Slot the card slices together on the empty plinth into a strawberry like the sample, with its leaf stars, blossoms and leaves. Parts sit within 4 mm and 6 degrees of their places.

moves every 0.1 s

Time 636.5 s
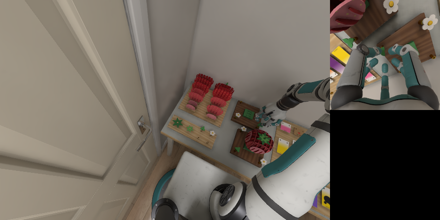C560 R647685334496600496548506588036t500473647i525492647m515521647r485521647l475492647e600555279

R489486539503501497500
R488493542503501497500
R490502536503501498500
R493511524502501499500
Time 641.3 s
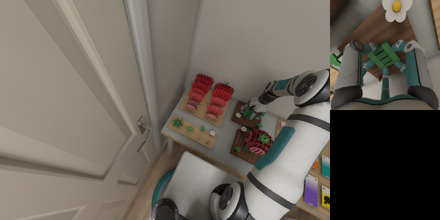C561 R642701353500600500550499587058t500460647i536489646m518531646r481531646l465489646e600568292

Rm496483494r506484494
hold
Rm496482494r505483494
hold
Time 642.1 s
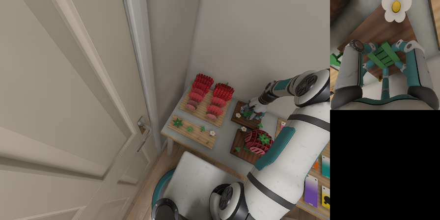C561 R641701352501600501550499587059t500460647i536488646m519531646r481531646l465489646e600567292

R497499494
hold
Rm499481494r502482494
hold
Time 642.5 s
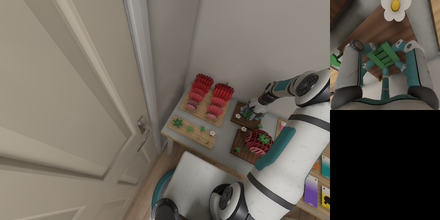C561 R641701352500600501550499587059t500460647i536488646m520530646r480530646l465489646e600567291

hold
R499499497t500516494i481506493m500481494r501482494l518506493
R498499495
R497499493
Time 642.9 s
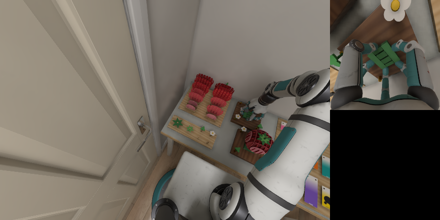C561 R640701351501600501550499587059t500460647i536488646m520531646r480531646l465489646e599566291

R496499491r500482495
R495499490
R495499490m501480494r499481494
R495499491
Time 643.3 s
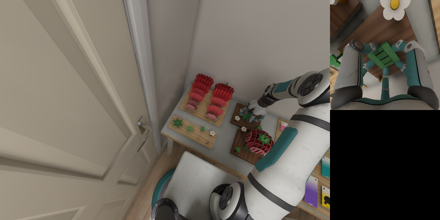C561 R639701348501600501550499587059t500461647i536489646m520531646r480531646l465490646e599564290

R496499491
R497499493
R498499495
R498499496
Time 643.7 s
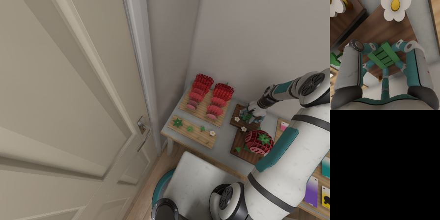C561 R638701347501600501550499587059t500460647i536488646m520531646r480531646l466489646e598563289

hold
hold
hold
Rt500512496i485504495m496488496r503488496l514504495
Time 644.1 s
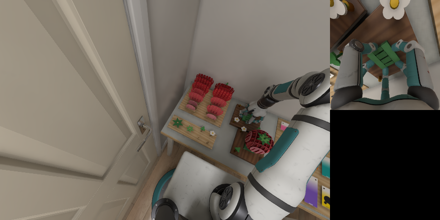C561 R638701346500600501550499587059t500460647i536488646m520530646r480530646l466489646e598563289

Rt500504499i495502499m500495499r500495499l505501499
Rt500499500i501500500m501500500r500501500l499500500
Rm501500500r499500500
Rm501501500r499501500
Rt500500499i501500500m501501500l499500500
Rt500498500i502499500m503502500r497502500l498499500
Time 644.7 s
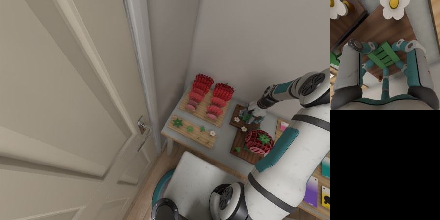C561 R638701346500600500550499587063t500458647i538488647m521533647r480533646l463489646e598563289

Rt500496500i504499500m504503500r496503500l496499500
Ri503499500m502502500r497502500l497499500
Rt500499500m502503500r498502500l497499500
Rt500501500m502501500r498501500l498499500
hold
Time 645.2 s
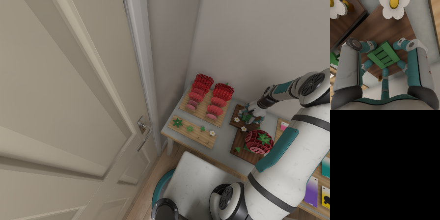C561 R638701346501600501550499587071t500455647i541487647m524536647r476535646l459487646e598563289

R500497499l499499500
R500487499m501500500
R497475498
R484470494
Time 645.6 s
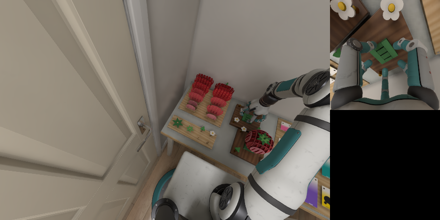C561 R636694346501600501550499587071t500456647i541487647m525535647r475536646l459487646e597560287

R469470490
R460473488
R455477487
R453481485
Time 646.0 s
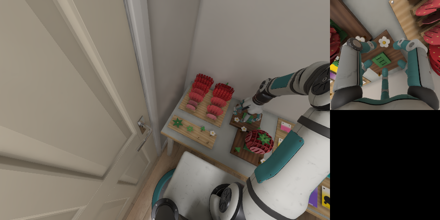C561 R618683341501600501550499587072t500456647i541487647m526535647r475536646l459487646e586548280

R452484485
R452486485
R452487485
R452488485
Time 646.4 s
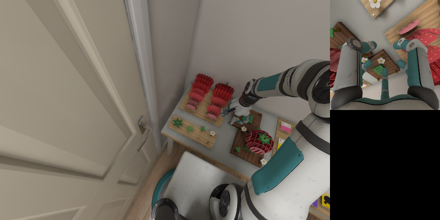C560 R599678336501600501550499587072t500456647i541487647m526535647r475535646l459487646e574539272

R451489485499499501500
R451491485
R451494485
R452498485
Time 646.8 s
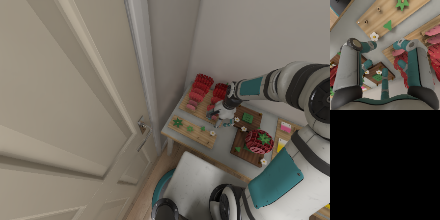C560 R577674330501600500549499587072t500456647i541487647m526535647r475535646l459487646e565534264

R456502486
R467509489
R479515492
R490514496
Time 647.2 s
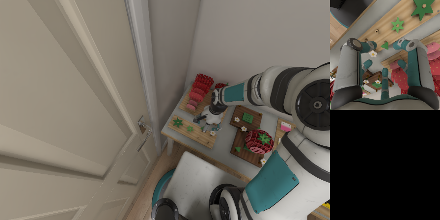C560 R562679325501600500549500587072t500456647i542487647m526535647r475535646l459487646e560534264

R498511499
R501505499
R501501499
hold
hold
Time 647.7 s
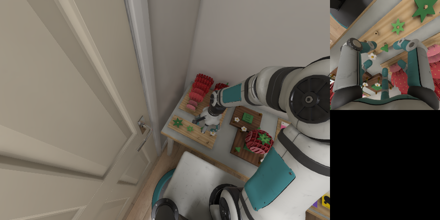C560 R561681325500600500549500587072t500456647i541487647m526535647r475535646l459487646e560535267

R500500499t500504500i496501500m498497500r501497500l503501500
R500501499t500507500i493502500m496494500r504494500l506502500
R501503499t500510500i490503500m494491500r506492500l510503500
R501504499t500511500i489503500m493490500r507491500l511504500
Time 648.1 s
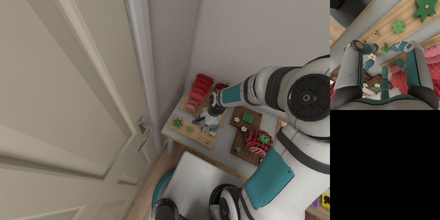C560 R561683325500600500549500587057t500464647i535489647m522529647r479530647l465489647e560535268

R501506499t500503500i498501500m499498500r501498500l502501500
R500509499t500505499i493502498m496494498r504494498l506502498
R500518500500500501500t500502500i498501500m499498500r500499500l501500500
R501525500t500505500i495502500m497496500r502497500l504501500
